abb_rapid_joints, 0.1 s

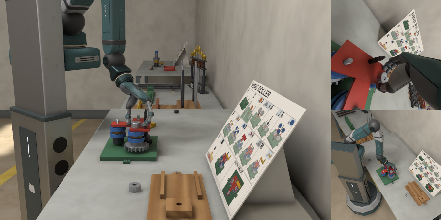R joints 94 44 137 -43 -30, 27 -418 115, -31 -11 -94, 33 -94 1, 42, tips 15 18 124, 23 75 125, 7 76 126. Torso joints 769. Base. Camera -776 -1269 437, 72 65 -23, 67 -74 1
MoveAbsJ [94.0,43.9,137.3,-42.6,-29.7], vmax, fine, tool0;
g_MoveTo 42.1;
Set_thumb [14.8,18.4,124.4];
Set_index [23.2,75.5,125.0];
Set_middle [6.8,75.6,125.6];
Set_torso [769.2];
Set_base [0.0,0.0,0.0];

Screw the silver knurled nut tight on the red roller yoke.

MoveAbsJ [94.0,44.2,137.2,-42.4,-29.8], vmax, fine, tool0;
g_MoveTo 41.7;
Set_thumb [15.2,18.4,124.4];
Set_index [24.0,75.1,125.1];
Set_middle [6.9,75.5,125.6];
